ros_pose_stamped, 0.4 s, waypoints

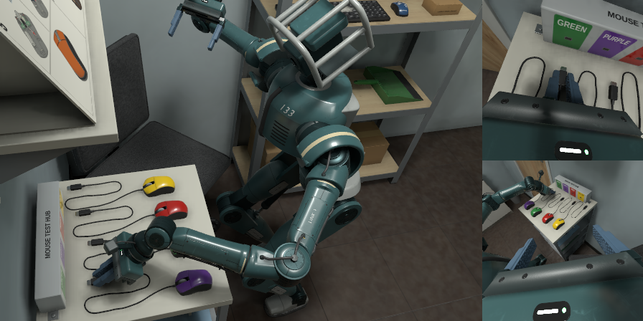R 340 -177 338, 53 63 -57, 79 -61 6, 110. L 668 327 20, 72 -1 -69, -1 -100 1, 15. Base. Camera 608 942 1051, -27 -64 -72, -95 29 10
right_pose: {position: {x: 0.3399, y: -0.1775, z: 0.3382}, orientation: {x: -0.787, y: -0.404, z: -0.429, w: 0.182}}
right_gripper: {position: 0.1100}
left_pose: {position: {x: 0.6678, y: 0.3268, z: 0.0196}, orientation: {x: 0.920, y: -0.002, z: 0.393, w: 0.006}}
left_gripper: {position: 0.0146}
base: {forward: 0.0000, left: 0.0000, turn_left: 0.000}

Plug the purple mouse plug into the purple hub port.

right_pose: {position: {x: 0.3398, y: -0.1776, z: 0.3383}, orientation: {x: -0.787, y: -0.404, z: -0.429, w: 0.182}}
left_pose: {position: {x: 0.6829, y: 0.2809, z: 0.0430}, orientation: {x: 0.920, y: -0.007, z: 0.392, w: 0.004}}
left_gripper: {position: 0.0000}
